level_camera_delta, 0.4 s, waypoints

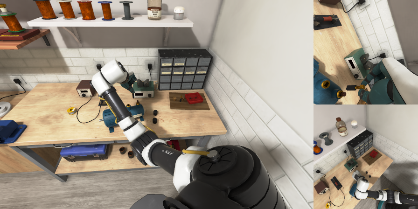R -123 429 571, 39 91 16, -31 -3 95, 1, tips 15 35 124, 16 56 126, 7 45 63, -10 43 56, -22 41 51. Base. Head -46 42. Camera 1465, 1 68 73, 100 -2 0

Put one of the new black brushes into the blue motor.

R469525478500503500499t501504499i500494499m500499502r500499501l501499501 B500500500 E503500
